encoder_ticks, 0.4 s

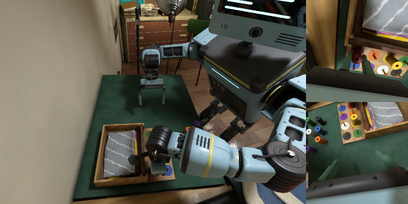R joints 95 49 -56 120 83 -75 -4, 491 -128 101, 20 53 -83, 93 -36 0, 110. L joints 126 25 -99 73 95 -83 26, 620 162 48, 0 0 -100, -37 -93 0, 29. Torso joints 320. Base. Camera 760 344 643, -36 -61 -70, -89 45 6
3131,2607,1407,3416,2993,1196,1997,110,3487,2335,917,2883,3132,1099,2341,29,320,0,0,2048

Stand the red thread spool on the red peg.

3131,2607,1407,3416,2993,1196,1997,110,3478,2335,916,2882,3127,1107,2341,0,320,0,0,2048
